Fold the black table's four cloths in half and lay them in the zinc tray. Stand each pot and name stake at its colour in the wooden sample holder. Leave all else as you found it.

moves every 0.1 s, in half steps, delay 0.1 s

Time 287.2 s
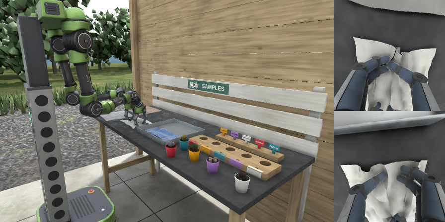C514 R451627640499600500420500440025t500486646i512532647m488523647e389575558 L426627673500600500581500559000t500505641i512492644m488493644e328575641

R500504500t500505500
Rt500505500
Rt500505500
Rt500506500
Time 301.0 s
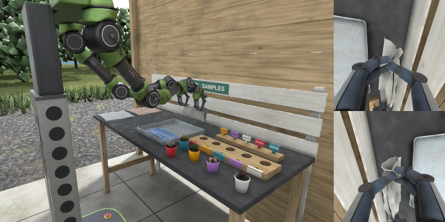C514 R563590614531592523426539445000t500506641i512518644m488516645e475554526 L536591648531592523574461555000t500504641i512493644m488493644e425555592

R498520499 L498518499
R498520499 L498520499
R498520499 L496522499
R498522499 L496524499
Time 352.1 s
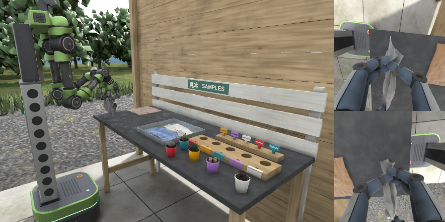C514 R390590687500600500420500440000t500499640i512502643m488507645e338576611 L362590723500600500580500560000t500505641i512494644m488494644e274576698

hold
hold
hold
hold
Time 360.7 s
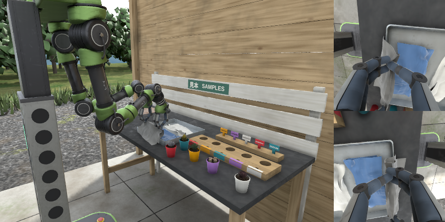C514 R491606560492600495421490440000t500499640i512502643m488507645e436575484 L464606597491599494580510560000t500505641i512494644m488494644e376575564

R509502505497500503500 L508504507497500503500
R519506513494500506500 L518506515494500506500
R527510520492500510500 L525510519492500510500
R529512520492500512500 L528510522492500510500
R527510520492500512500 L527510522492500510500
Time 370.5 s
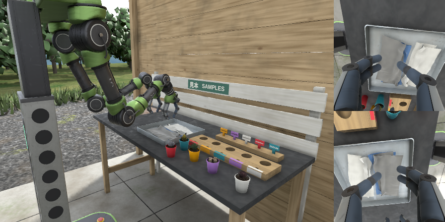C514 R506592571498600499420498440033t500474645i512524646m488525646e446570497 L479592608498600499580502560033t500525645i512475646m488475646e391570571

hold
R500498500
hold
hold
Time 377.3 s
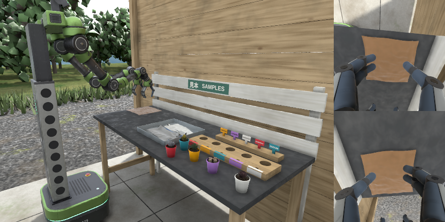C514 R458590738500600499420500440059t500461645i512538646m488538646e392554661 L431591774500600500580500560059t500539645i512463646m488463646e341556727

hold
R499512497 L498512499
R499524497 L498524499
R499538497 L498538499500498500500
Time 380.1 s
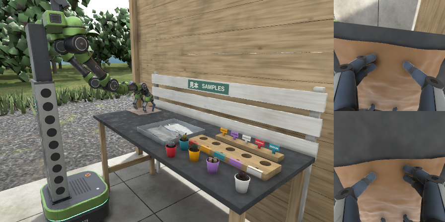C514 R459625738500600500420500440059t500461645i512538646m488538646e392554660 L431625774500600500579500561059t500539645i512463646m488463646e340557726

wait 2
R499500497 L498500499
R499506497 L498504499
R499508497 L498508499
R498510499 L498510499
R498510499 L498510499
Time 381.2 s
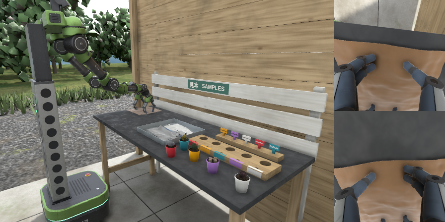C514 R459627738500600500420500440060t500461645i512538646m488538646e392553661 L431627775500600500579500561059t500539645i512462646m488462646e341556727

Li500499501
Rt500499500 Lm500500501
R497504497 L497506497m500500501
Rm500500501
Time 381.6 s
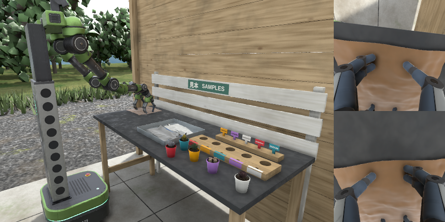C514 R459627738500600500420500440060t500462645i512538646m488538646e393553661 L432627775500600500579500561060t500539645i512462646m488462647e341556727

Rt500499501
Rt500503500i500497500m500498500 L497504497t500498500i500502500m500502500
Rt500512498i500491499m500491499 Lt500491498i500507499m500507499
Rt500520496i500485498m500485498 Lt500496500i500503500m500503500
R498504499t500519495i500484497m500484497 Lt500490498i500509499m500509499
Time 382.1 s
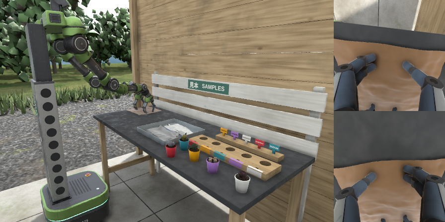C514 R459627738500600500420500440056t500464645i512537646m488537647e392553661 L431627775500600499579501561056t500536645i512463646m488463646e341556727

Rt500514497i500484498m500485498 L498504499t500485497i500515498m500515498
Rt500488503i500506502m500505501 L500506500t500484496i500516497m500516497
R500500500500500500500i500511503m500509502 L500500500500500500500t500507502i500500501m500500501
R499500497i500514502m500512502 Li500494502m500493502
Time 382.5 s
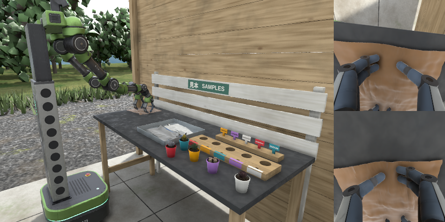C514 R459627738500600500420500440027t500480642i512523645m488525645e392553661 L431627774500600499579501561032t500521642i512472645m488473645e341556726

Rt500494501i500513502m500509502 Li500493502
Rt500496501i500512502m500508502 Lm500494501
Rt500496501m500506501 L495500496t500504500i500495501m500495500
Rt500499500i500508501 Lt500503500i500495501
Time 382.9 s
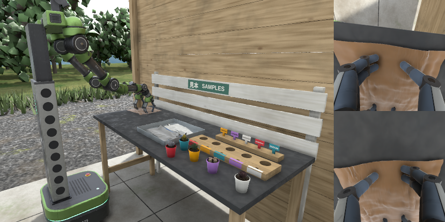C514 R459627738500600500420500440050t500467645i512533647m488533647e392553661 L432627775500600499579501561047t500533645i512468646m488469646e341556727

Li500495501
L497502497m500499500
R495506496t500504500i500498500m500497500 L499504497t500496500i500502500m500504500
Ri500496500m500495500 Li500503500
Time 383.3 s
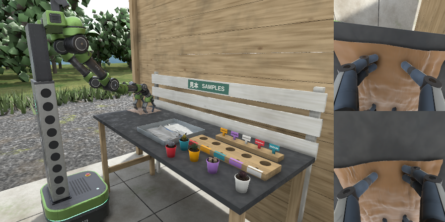C514 R459627738500600500420500440053t500466645i512535647m488536647e392553661 L431627775500600499579501561051t500534645i512468647m488465646e341556726

Ri500495500m500495500 L497506497t500495500i500504500m500505500
Rt500506499i500495499m500495499 Lm500505500
Rt500518495i500486497m500486497 L500504500t500494499i500505500
Rt500527490i500479494m500479494 Lt500483495i500513497m500514497
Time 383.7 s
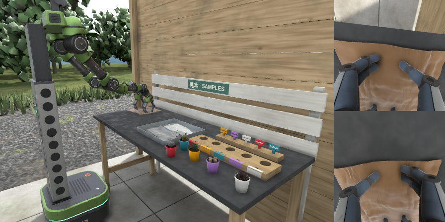C514 R458627738499600500420499440044t500470645i512531646m488532647e392553661 L431627774499600499579501561044t500530645i512470646m488468646e341556726

R500506500t500525490i500478494m500478494 Lt500474490i500521494m500522494
Rt500515495i500484496m500485496 Lt500473488i500526492m500525492
Rt500481508i500511504m500511504 L500502500t500484494i500519495m500516496
Rt500474510i500516506m500516506 L497496497500500500500t500520509i500488505m500488505
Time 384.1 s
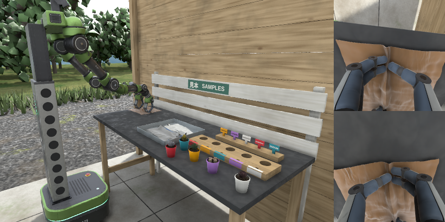C514 R459628738499600500420499440000t500496637i512512642m488511641e392553661 L431628775499600499579501561000t500504636i512490641m488488641e341556727

Rt500476508i500518506 Lt500526510i500482506m500484506
Rt500487503i500515504m500511503 Lt500526508i500481505
Rt500492502i500513503m500508502 Lt500512503i500485503m500489503
Rt500494501m500506501 Li500490502m500493502
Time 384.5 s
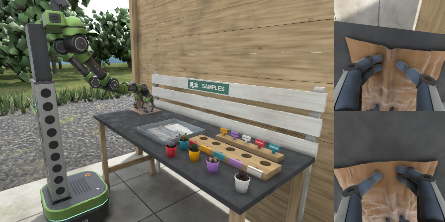C514 R459627738500600500420500440034t500474645i512524646m488525647e392553661 L431627774499600499579501561033t500526646i512475647m488476646e341556726

Rt500495501i500511502m500506501 Lt500504500i500492501m500493501
R496506494t500494500i500511501 L496504499t500504501i500493501m500493501
R494504494t500496500i500511501 L496502499t500504500
Rm500504500 L494500498m500494500
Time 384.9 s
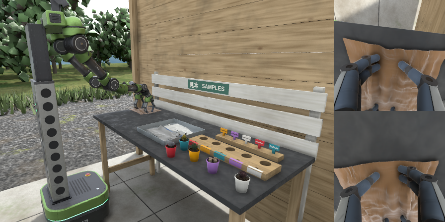C514 R459627738500600500420500440042t500469646i512528647m488528647e392553661 L432627775499600499579501561040t500529646i512471647m488472647e341556727

Rt500501500i500503501m500501500 Lt500503500i500496500m500496500
Rt500508498i500493499m500494499 Lt500502500i500497500
Rt500516496i500487497m500487497 Lt500496499i500502499m500503499
Rt500523493i500481495m500482495 Lt500491497i500507498m500508498
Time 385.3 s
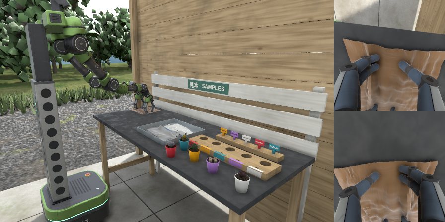C514 R459627738500600500420499440039t500472645i512528647m488527647e392554661 L431626774499600499579501561042t500530646i512470647m488470647e341556727

Rt500516495i500484496 Lt500486496i500512497m500512497
Rt500490503i500507502m500509502 Lt500487496i500511497m500511497
Lt500506502i500497501m500496501
hold
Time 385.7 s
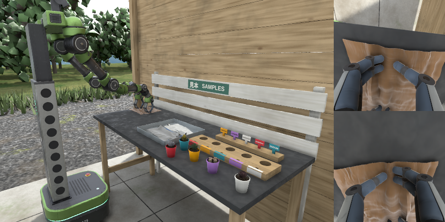C514 R459627738500600500420499440019t500482643i512517644m488518644e392554661 L431627774499600499579501561018t500516642i512481644m488482644e341556726

R497502497t500492502i500510502m500507502 L499500497
Rt500494501i500508501m500505501 L501504498i500497501m500497501
R499506497i500507501 L501506498
Rt500494501i500506501m500505501 L499508497
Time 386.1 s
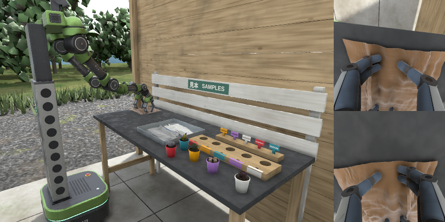C514 R459627738500600500420500440035t500474645i512526646m488525646e392554661 L431627774499600499579501561035t500526645i512474646m488474646e341556726

L499508497t500502501i500499501
L499506497
Rt500496501i500505502 Lt500503501m500499501
Rt500501501i500499501m500498501 Lt500498501i500503501m500503501
R497508497t500504501i500497501m500496501 Lt500494498i500504499m500504499
Rt500505500i500495500m500495500 L499506497t500482494i500514496m500514496
R497508497t500506500i500495500m500494500 Lt500472487i500523492m500523492
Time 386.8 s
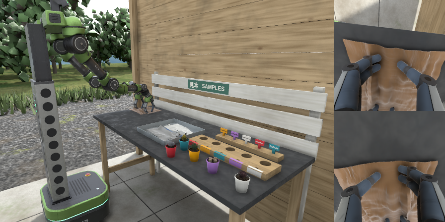C514 R459627738500600500420500440037t500472646i512527647m488526647e392553661 L431627774499600499579501561033t500525645i512474647m488474647e341556727

Rt500501499i500494499m500493499 L500502500t500480491i500519494m500518494
Rm500497499 L500500500t500514505i500493503m500492503
R497506497i500494499m500498499 L498500499t500521509i500486505m500486505
R498498499t500504499i500499500m500496499 L498498499t500520508m500486505
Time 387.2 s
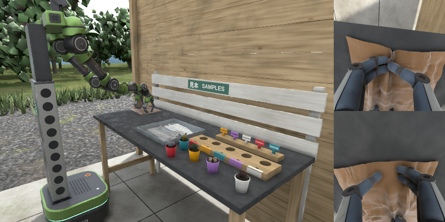C514 R459627738499600500420499440033t500474645i512523646m488525647e392553661 L431628774499600499579501561001t500507639i512489643m488489642e341556727

Rt500505499m500495499 Lt500509503i500489503
Lt500507502i500492502m500494502
Lt500506501i500494502
Rt500502500i500499500 L497504497t500506501
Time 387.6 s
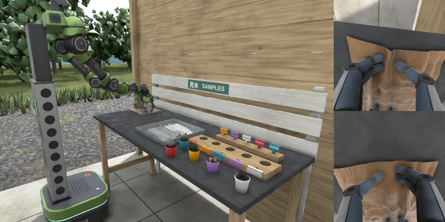C514 R459627738499600500420499440027t500478644i512522646m488521646e392553661 L432627775499600499579501561026t500522645i512478646m488478646e341556727

Rt500509498i500493498m500493499 Lt500505501
R499500497t500500501i500497500m500498501 Lm500496501
R499502497t500505499i500494499m500495499 Lm500496501
R499506497t500496502i500502501m500502501 Lt500496499i500502499m500503499
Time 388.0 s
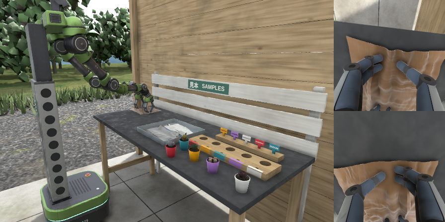C514 R459627738500600500420499440017t500483644i512518646m488517646e392553661 L432627775499600499579501561030t500525646i512477647m488477647e341556727

R501506498 Lt500485494i500512496m500512496
R501508498i500503501m500503501 L497506497t500475489i500519493m500520493
R499508497t500496501i500503501m500503501 L498504499t500475488i500521492m500521492
Rt500501500i500499500m500499500 L500502500t500481491i500517493m500517493
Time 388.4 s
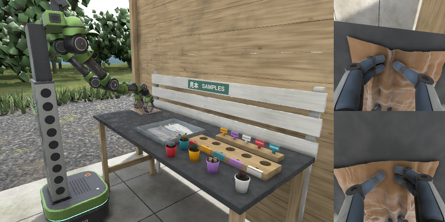C514 R459627738500600500420500440019t500482645i512518646m488518646e392553661 L431627774499600499579501561008t500512641i512486644m488487644e341556727

Rt500508497i500493498m500493498 L500502500t500490497i500511497m500510497
R497506497t500515494i500488496m500487496 L498504499t500494500i500507499m500507499
Rt500516493i500486495m500486495 L498506499t500497500i500505499m500505499
Rt500510496i500490497 L498508499t500500502i500503500m500503500
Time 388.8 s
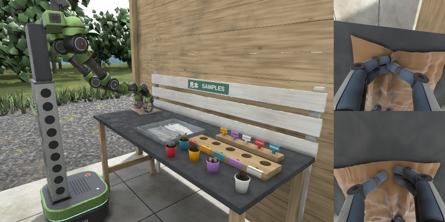C514 R459627738499600500420499440009t500489642i512515645m488515645e392553661 L431628774499600499579501561000t500504639i512492643m488493643e341556727

Rt500488506i500508504m500508504 Lt500503503i500501501m500501501
R500500500t500488506i500508504m500508504 Lt500502502
R500502500t500494504i500504503m500504503 L496506499
R499508497t500497502i500503502m500503502 Lt500495498i500506499m500506499
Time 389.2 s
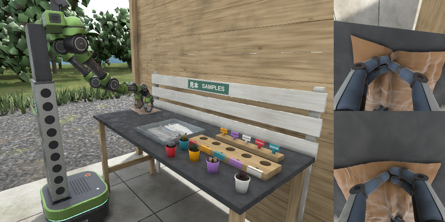C514 R459627738500600500420500440004t500489643i512511644m488511645e393553661 L431628774499600499579501561000t500506642i512492644m488493644e341556727

Rt500509497i500494499m500493498 Lt500489495i500510497m500510497
Rt500519490i500485494m500484493 L498506499m500510496
R499508497t500523487i500482492m500481491 Lt500490496i500509497
R500504500t500517489i500482491m500484492 Lt500483490i500515493m500515493
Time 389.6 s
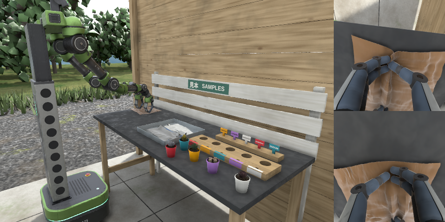C514 R459627738500600500420500440000t500497641i512508644m488506643e393553661 L431627774499600499579501561000t500506642i512493644m488494644e341556727

Rt500514491i500485493m500485493 Lt500480487i500518491m500518491
Rt500491507i500509504m500503504 L500500500t500480487
Lt500480488
Rt500493506m500502503
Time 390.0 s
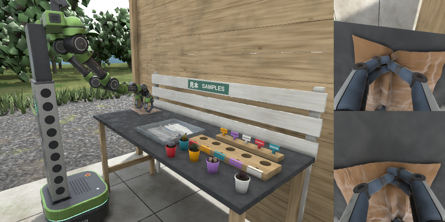C514 R459628738500600500420500440000t500500639i512505643m488503643e393553661 L431627774499600499579501561000t500505641i512494644m488494644e341556727

Rt500498503m500499502
Rt500500502
Rt500501502m500498501
R497506497t500502501m500496500 Lm500518491
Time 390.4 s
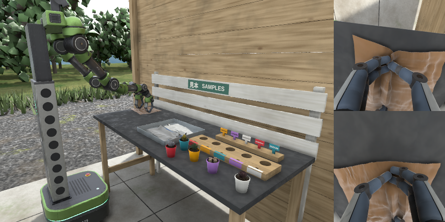C514 R459627738500600500420500440000t500496644i512511645m488504646e393553661 L431627774499600499579501561000t500505641i512494644m488495644e341556727

Rt500506497i500495499m500494498
R495506496t500517489i500485494m500485492
Rt500526481i500477489m500477486
Rm500477486
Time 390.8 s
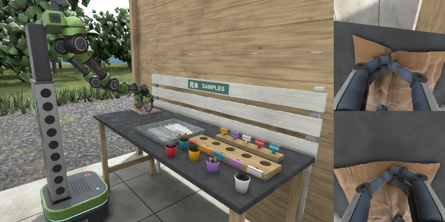C514 R459627738500600500420500440000t500499643i512508645m488503646e393553661 L431627774499600499579501561000t500505641i512494644m488495644e341556727

Rm500478487
Rt500520486m500479488
hold
Ri500484492
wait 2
Rm500480489
R499496497 L498496499501500498500
R499492497 L498490499m500517491
R499486497 L498486499t500489493i500510495m500509495
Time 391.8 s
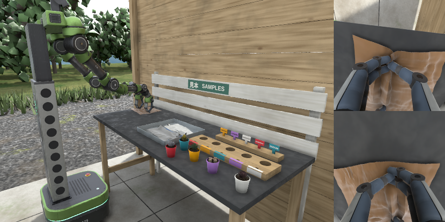C514 R459627738499600500420499440000t500503641i512504644m488500645e392553661 L431627774499600499579501561000t500505641i512494644m488495644e341556727

R499482497501500498500t500519487i500485492 L498484499503500499500t500505501i500495501m500494500
R499478497t500506495i500496497m500493495 L499486497t500517504i500484503m500484503
R497478497t500480504i500517503m500518502 L499486497t500520505i500482503m500482503
R498478499t500461504i500524503m500533502 L499484497
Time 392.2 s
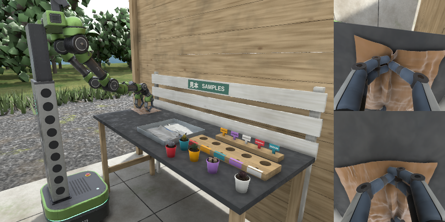C514 R459625738500600500420500440000t500503641i512505644m488500645e392554660 L431625775500600500579500561003t500510642i512490645m488490644e340557726

R498482499i500530503m500531503 L498480499t500506501i500494501m500494501
R498482499t500473501i500522501m500526501 L498476499i500498500m500498500
R499482497t500489500m500513500 L498474499
R499486497 L496480499
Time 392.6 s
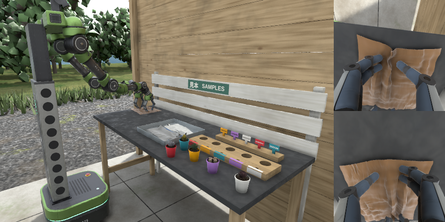C514 R459622738500600500420500440049t500466645i512532647m488531647e391555660 L432622775500600500579500561030t500524646i512477647m488477647e340557726

hold
hold
hold
L495498496501502496500
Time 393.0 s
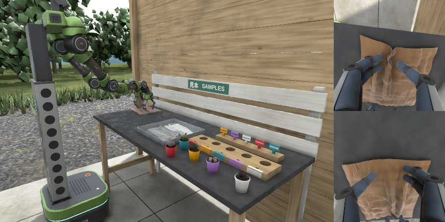C514 R459620738500600500420500440059t500462645i512538647m488537647e391555660 L431620775500600500579500561030t500524646i512477647m488477647e339558726

L490498492504502493500
L484498490507500492500
L482498490508500490500
L480498489508500488500
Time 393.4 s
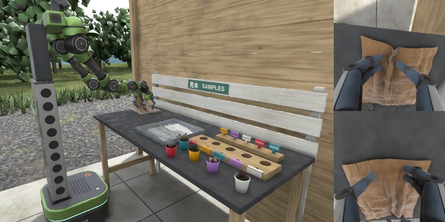C514 R459620738500600500420500440059t500462645i512538647m488537647e391555660 L430620774504600503579496561030t500524646i512477647m488477647e336560724

L480498489509500486500
L479498489511500487500
L479498489511500487500
L477500488511500487500
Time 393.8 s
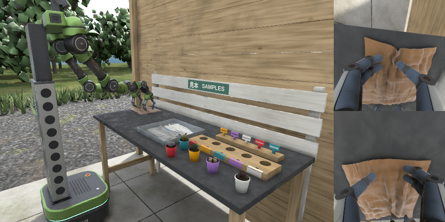C514 R459620738500600500420500440059t500462645i512538647m488538647e391555660 L427620772511599508579486560030t500524646i512477647m488477647e329565720

L477500488511500487500
L480504489508500488500
L486510491
L493516496504500495500
